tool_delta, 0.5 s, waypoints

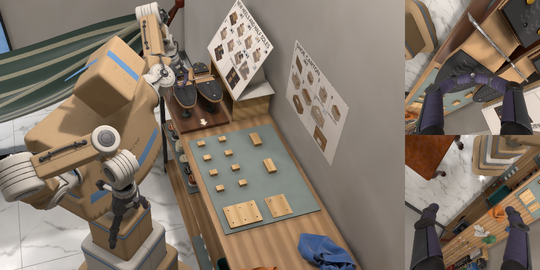R -182 1119 753, 0 100 0, 51 0 86, 126, tips 0 -74 146, 0 74 147. L -65 1455 1733, 31 95 -9, 45 -7 89, 4, tips 0 11 130, 0 -10 131. Base. Camera 1619, 1 72 70, 100 -1 0

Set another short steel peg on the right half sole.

R500500500t500500500i500500500 L503500505498500501496t500498498i500504498 B500500500
